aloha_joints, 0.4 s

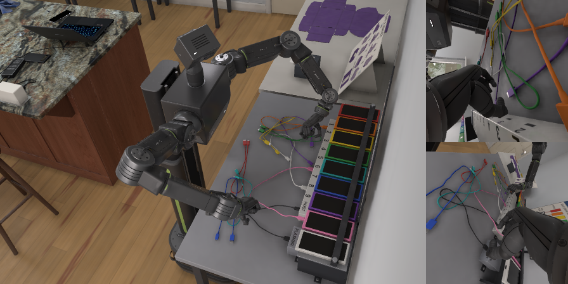R joints 5 119 -28 119 -21 41 64, 385 -347 161, 34 0 -94, 0 100 0, 16, tips 14 19 91, 14 59 92, 6 37 62, -8 34 55, -18 33 50. L joints 96 51 -127 88 -28 62 21, 466 196 37, 28 -49 -83, 87 49 1, 16, tips 14 -19 90, 14 -59 92, 5 -36 62, -9 -34 56, -18 -32 50. Torso joints 740. Base. Camera 712 -1091 1370, -35 61 -71, 91 39 -11
[1.669, 0.892, -2.210, 1.533, -0.497, 1.086, 0.374, 0.19, 0.014, -0.019, 0.090, 0.014, -0.059, 0.092, 0.005, -0.036, 0.062, -0.009, -0.034, 0.056, -0.018, -0.032, 0.050, 0.079, 2.079, -0.487, 2.081, -0.365, 0.709, 1.112, 0.20, 0.014, 0.019, 0.091, 0.014, 0.059, 0.092, 0.006, 0.037, 0.062, -0.008, 0.034, 0.055, -0.018, 0.033, 0.050, 0.740, 0.000, 0.000, 0.000]

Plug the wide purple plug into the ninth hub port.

[1.578, 0.824, -2.198, 1.452, -0.535, 1.080, 0.269, 0.19, 0.014, -0.020, 0.090, 0.014, -0.060, 0.092, 0.005, -0.036, 0.063, -0.009, -0.034, 0.056, -0.018, -0.032, 0.050, 0.081, 2.080, -0.490, 2.083, -0.364, 0.709, 1.111, 0.20, 0.014, 0.019, 0.091, 0.014, 0.059, 0.092, 0.006, 0.037, 0.062, -0.008, 0.034, 0.055, -0.018, 0.033, 0.050, 0.740, 0.000, 0.000, 0.000]
